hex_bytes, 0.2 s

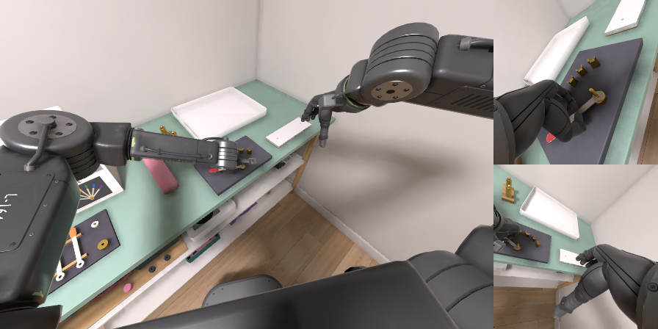R 166 262 328, 0 100 0, -18 0 98, 81, tips 13 -10 103, 18 89 104, 3 90 105, -11 90 102, -24 88 86. L -62 486 382, -1 100 -1, 16 -1 -99, 1, tips 15 -29 91, 16 -47 92, 6 -38 52, -9 -36 47, -18 -35 43. Base. Camera 1336, 0 77 64, 100 0 0

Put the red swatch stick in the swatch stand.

800800800800800800000800800800800800800800800800800800800800800800800800800800800800F4E7FF8148067FF7E5805800800800800800800800800800800800800
